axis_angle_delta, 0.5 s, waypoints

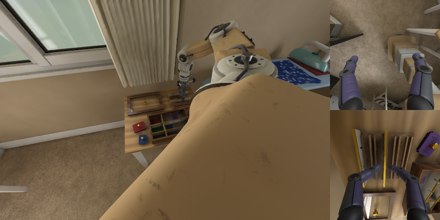R 251 -604 59, -4 5 -100, -70 72 7, 20, tips 0 -18 145, 0 18 146. L 330 290 321, 0 0 -100, 0 -100 0, 126, tips 0 75 146, 0 -74 147. Base. Head -58 54. Camera 56 -64 655, 31 -50 -81, -85 -53 0

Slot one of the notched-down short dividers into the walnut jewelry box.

right position: 0.1 0.1 -1.2; gripper: 0.9; thumb: 0.0 0.6 0.1; index: 0.0 -0.6 0.0
left position: 0.0 0.0 0.0
base: 0.0 0.0 0.0
head: 0.1 0.0
